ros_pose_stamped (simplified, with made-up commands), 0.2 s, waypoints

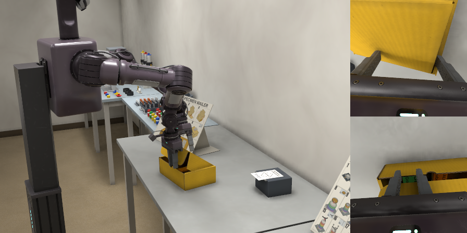R 440 -53 104, 4 0 -100, -2 100 0, 29. L 568 64 112, 0 -34 -94, 0 94 -34, 108. Base. Camera -332 -1642 813, 43 86 -27, 89 -45 -4
right_pose: {position: {x: 0.4403, y: -0.0531, z: 0.1042}, orientation: {x: -0.011, y: 1.000, z: 0.000, w: 0.020}}
right_gripper: {position: 0.0289}
left_pose: {position: {x: 0.5681, y: 0.0640, z: 0.1122}, orientation: {x: -0.001, y: 0.985, z: -0.171, w: 0.002}}
left_gripper: {position: 0.1082}
base: {forward: 0.0000, left: 0.0000, turn_left: 0.000}

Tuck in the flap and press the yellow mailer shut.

right_pose: {position: {x: 0.4491, y: -0.0523, z: 0.1005}, orientation: {x: -0.011, y: 0.999, z: 0.002, w: 0.034}}
right_gripper: {position: 0.0290}
left_pose: {position: {x: 0.5670, y: 0.0645, z: 0.1069}, orientation: {x: 0.001, y: 0.984, z: -0.178, w: 0.000}}
left_gripper: {position: 0.1085}
base: {forward: -0.0001, left: 0.0000, turn_left: 0.000}
